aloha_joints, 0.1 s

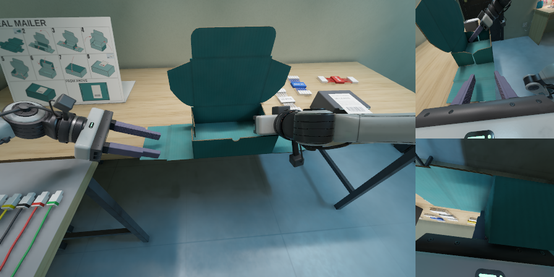R joints 99 48 -112 120 -149 61 -91, 584 -168 800, 79 8 -60, -10 99 0, 2. L joints 105 72 -120 109 -26 39 -85, 453 154 820, 19 -85 -48, -98 -19 -6, 56. Torso joints 189. Base. Head 1 46. Camera 149 2 1160, 70 1 -72, 2 -100 0
[1.827, 1.252, -2.100, 1.911, -0.462, 0.682, -1.479, 0.43, 1.722, 0.831, -1.949, 2.094, -2.592, 1.065, -1.590, 0.02, 0.189, 0.000, 0.000, 0.000, 0.019, 0.801]

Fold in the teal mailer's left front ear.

[1.948, 1.427, -2.159, 2.014, -0.692, 0.767, -1.319, 0.43, 1.714, 0.826, -1.957, 2.079, -2.576, 1.055, -1.597, 0.00, 0.188, 0.000, 0.000, 0.000, 0.021, 0.799]
